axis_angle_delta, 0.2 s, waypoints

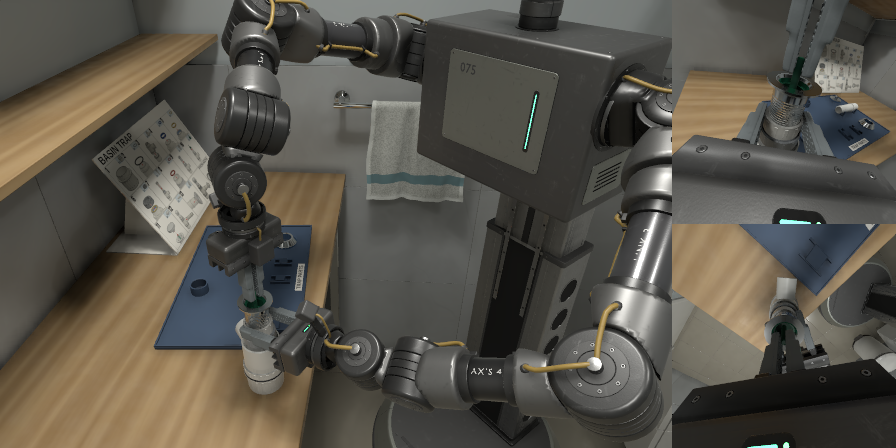R 584 -68 218, 0 0 -100, -97 -26 0, 7. L 583 -66 148, 37 -92 -14, -93 -38 1, 47. Base. Camera 815 502 729, -48 -69 -54, -81 58 -2

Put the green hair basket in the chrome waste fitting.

right position: 0.0 0.0 -0.5; rotation: 0.50 -0.83 0.25 0.1; gripper: 0.4
left position: 0.0 0.0 0.0; gripper: 3.8
